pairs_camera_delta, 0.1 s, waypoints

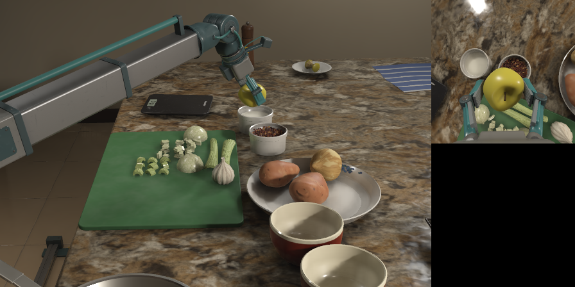R 102 -133 1662, 40 68 62, 41 47 -78, 71. Camera 738, -2 -91 -42

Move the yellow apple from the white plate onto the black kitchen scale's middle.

position x=-68 y=-40 z=+88 rotation rx=+1.0 ry=-5.2 rz=-4.3 grip=-5
